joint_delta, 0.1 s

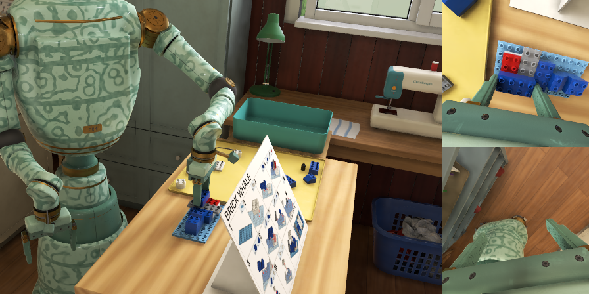R joints 3 -1 -6 95 36 -114 43, 358 -203 713, 0 0 -100, 0 -100 0, 110. L joints 55 34 -64 89 92 -110 122, 484 201 855, 0 1 -100, 63 -77 0, 62. Torso joints 368. Base. Camera 1485 -445 1579, -74 52 -43, 55 84 7

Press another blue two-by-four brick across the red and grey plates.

L499500500499498502499490
